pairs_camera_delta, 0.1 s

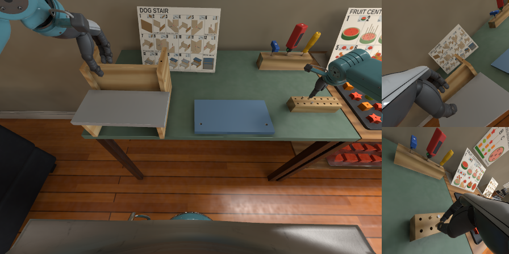R 518 -140 655, 0 55 83, 71 -58 39, 0, tips 15 37 124, 17 55 125, 7 45 63. L -233 -166 412, 0 55 83, -2 83 -55, 40, tips 14 -19 124, 21 -74 126, 4 -74 125. Base. Camera 1371, 0 -56 -83

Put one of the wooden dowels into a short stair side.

R: position x=+0 y=-30 z=-44 rotation rx=-0.2 ry=-0.1 rz=+0.0 thumb thumb_x=+1 thumb_y=+11 thumb_z=-4 index index_x=+2 index_y=-12 index_z=-5 middle middle_x=+0 middle_y=+0 middle_z=+0 | L: grip=-1 thumb thumb_x=+0 thumb_y=+0 thumb_z=+0 index index_x=+1 index_y=+0 index_z=+0 middle middle_x=+0 middle_y=+0 middle_z=+0 | base forward=+0 left=+0 turn_left=+0.0
